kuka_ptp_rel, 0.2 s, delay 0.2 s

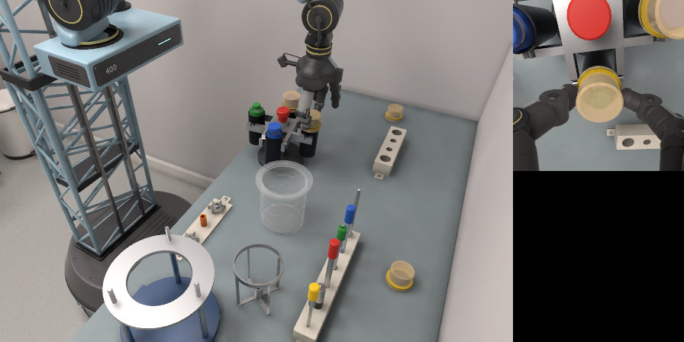R joints -15 35 1 112 3 33 -77, 637 176 167, -2 4 -100, -1 100 4, 40, tips 0 -32 175, 30 100 175, 0 32 177, -30 94 176. Torso joints 608. Base. Camera 977 -676 746, -39 65 -65, 86 51 0

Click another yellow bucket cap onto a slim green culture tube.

PTP_REL {A1 -0.01, A2 0.33, A3 0.03, A4 0.05, A5 -0.03, A6 -0.37, A7 0.05}
GRIP(25.1)
SET_thumb({thumb_x 0.0, thumb_y 0.4, thumb_z -1.3})
SET_middle({middle_x 0.0, middle_y 1.1, middle_z 1.5})
